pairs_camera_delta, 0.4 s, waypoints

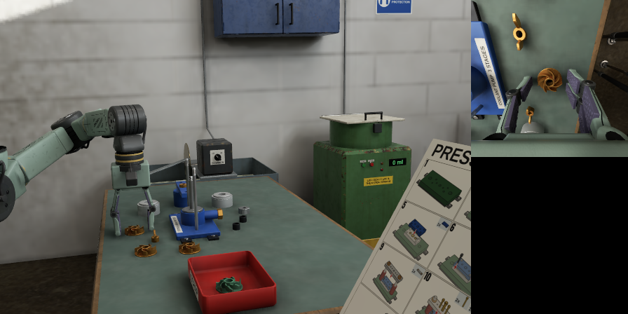R -237 158 1114, 3 98 18, -97 7 -23, 62. Base. Camera 370, -3 -98 -18

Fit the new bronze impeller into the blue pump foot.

position x=+0 y=+1 z=+0 rotation rx=-0.5 ry=+0.0 rz=+0.0 grip=-40 | base forward=+0 left=+0 turn_left=+0.0
